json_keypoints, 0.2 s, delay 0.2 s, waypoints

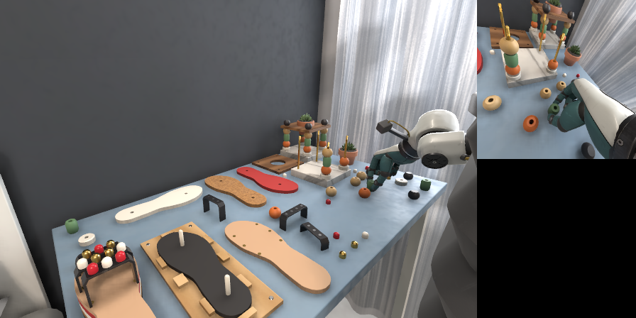R 352 -439 22, 23 20 -95, 64 -77 0, 9, tips 16 29 124, 16 62 126, 7 44 67, -10 40 58, -21 40 54. Base. Camera 133 293 346, 69 -64 -33, -69 -72 -4
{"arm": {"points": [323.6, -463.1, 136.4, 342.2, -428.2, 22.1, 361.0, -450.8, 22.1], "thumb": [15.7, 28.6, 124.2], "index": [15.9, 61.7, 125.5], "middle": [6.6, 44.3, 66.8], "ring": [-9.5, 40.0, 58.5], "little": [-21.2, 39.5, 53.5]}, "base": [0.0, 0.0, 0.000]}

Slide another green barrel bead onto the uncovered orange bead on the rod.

{"arm": {"points": [326.7, -465.3, 159.7, 348.2, -434.0, 45.4, 361.0, -449.4, 45.4], "thumb": [16.4, 39.4, 121.4], "index": [17.4, 51.1, 122.4], "middle": [6.6, 45.3, 63.2], "ring": [-9.6, 40.9, 57.0], "little": [-21.2, 40.5, 51.5]}, "base": [0.6, -0.1, -0.001]}
